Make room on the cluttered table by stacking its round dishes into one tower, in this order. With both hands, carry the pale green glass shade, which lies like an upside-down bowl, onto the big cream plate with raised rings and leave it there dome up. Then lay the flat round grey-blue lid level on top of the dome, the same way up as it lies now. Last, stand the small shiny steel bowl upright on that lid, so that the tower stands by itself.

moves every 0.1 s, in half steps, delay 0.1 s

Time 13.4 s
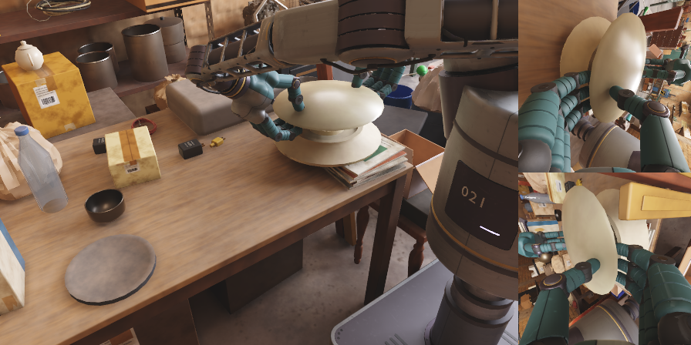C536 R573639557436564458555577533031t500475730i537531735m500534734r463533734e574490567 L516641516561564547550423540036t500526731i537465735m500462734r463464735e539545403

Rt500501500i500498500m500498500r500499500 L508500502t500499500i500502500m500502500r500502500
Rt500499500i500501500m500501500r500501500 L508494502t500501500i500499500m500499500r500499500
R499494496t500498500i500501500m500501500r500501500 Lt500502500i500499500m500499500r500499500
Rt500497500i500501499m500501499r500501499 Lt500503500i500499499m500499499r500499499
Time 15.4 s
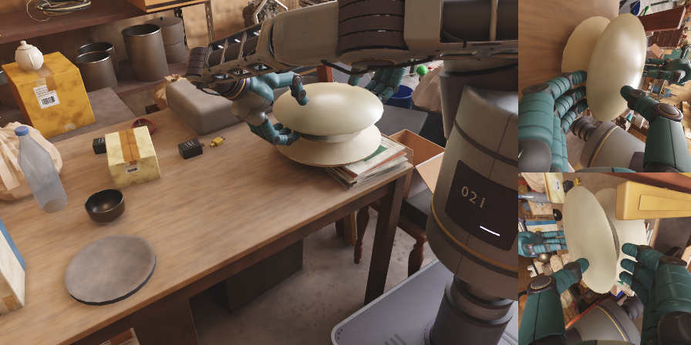C536 R574641557436565458555576534073t500449732i537549734m500549734r463549735e575491568 L515642515561564546550423540073t500552732i537451734m500450734r463450734e539545403

R544462521504494501500 L470476452500498500500
R538438513506488500500 L484464439499496502500
R520414497510482501500t500494500i500506500m500505500r500506500 L497450424499494502500e486452404
R497400480514476502500t500488500i500511500m500511500r500511500 L508440409500490500500
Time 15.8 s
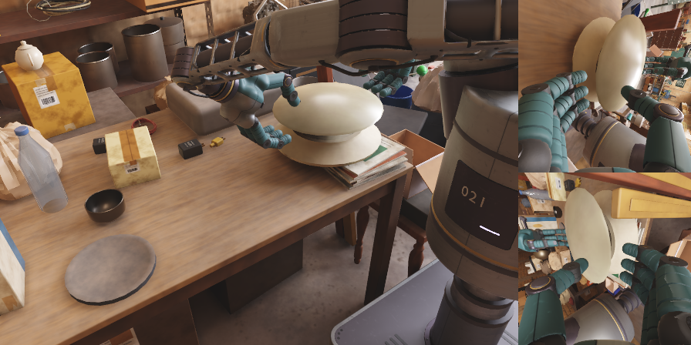C536 R583633562438566457553576538074t500448731i537550734m500550734r463550735e578487567 L509638506560564548550423541075t500552732i537450734m500450734r463450734e538542396

R467412463514472502500t500483500i500516500m500516500r500516500 L516440401501486498500t500506500i500494500m500494500r500494500
R437442446512472501500t500481500i500518500m500518500r500518500 L524446395501484498500t500512500i500489500m500489500r500489500
R415466436510474501500t500481500i500518500m500518500r500518500 L533454395501482498500t500517500i500484500m500484500r500484500
R407476431508476500500t500481500i500518500m500518500r500518500 L539462395501478498500i500487500m500487500r500487500
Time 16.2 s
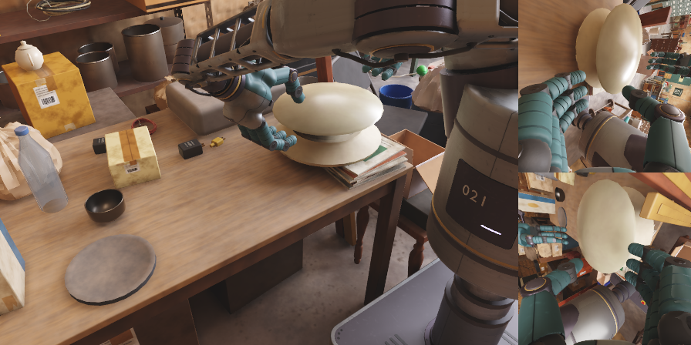C536 R577617555445570454545571555104t500433732i537565735m500565735r463565735e573467553 L511627486554565554546424545084t500557732i537445734m500445734r463445734e538527366

R409476432508476502500t500481500i500518500m500518500r500518500 L547470395501476498500e545446359
R411476433510478503500t500480500i500518500m500519500r500519500 L550472392499474498500e557450362
R411476433512478503500t500483500i500518500m500518500r500518500 L552474392499474496500
R409476432512478503500t500487500 L550474392501474496500
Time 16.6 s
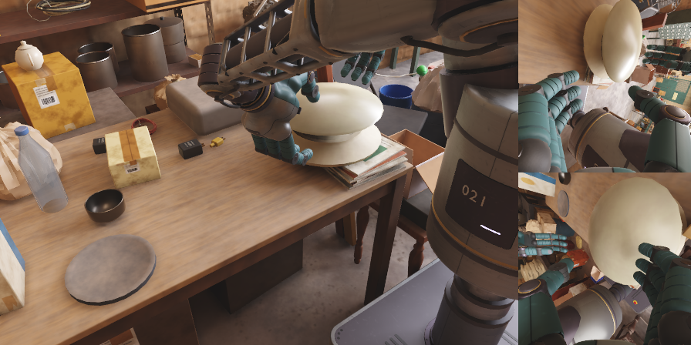C536 R558613541453574451535566567149t500411732i537588735m500588735r463588735e567452536 L520621464543565563537424553108t500569732i537433734m500433734r463433734e548512335

R409478432510478503500t500492500 L550476394501474496500
R409478432510480503500t500493500 L550478394501474498500e587460394
R411478433512480501500t500496500 L551478396501476498500e596462399
R411478433512480503500t500499500 L552476394501476498500e602462409
